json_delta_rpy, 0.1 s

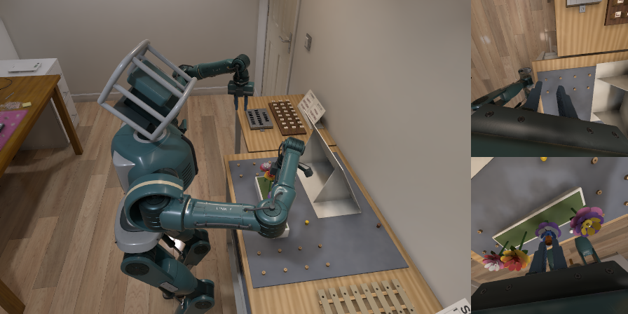R 450 -29 166, -20 6 -98, -26 -97 0, 13. L 384 386 280, 3 -1 -100, 94 -33 3, 30. Base. Camera 170 -807 1000, 12 76 -64, 99 -15 2

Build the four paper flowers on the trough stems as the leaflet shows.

{"right": {"grip": 0.00}, "left": {"position": {"x": -3.2, "y": 2.5, "z": -0.5}, "rotation": {"roll": -0.1, "pitch": 0.2, "yaw": -0.1}}}
